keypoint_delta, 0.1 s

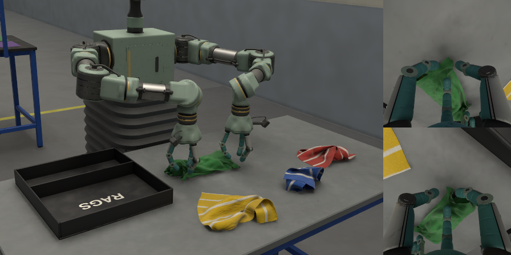R 4 604 1301, 0 100 0, -59 0 81, 37, tips 0 -27 147, 23 13 147, -23 13 146. L 178 605 1412, 0 100 1, 60 1 -80, 37, tips 0 27 147, 23 -13 147, -23 -14 147. Base. Camera 655, 1 34 94, 100 -4 0

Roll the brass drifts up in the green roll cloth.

R500500500498501504502501496t500499500i501501500m500500500 L500500499496501504502501497t500500500i500500500m500500500 B500500500
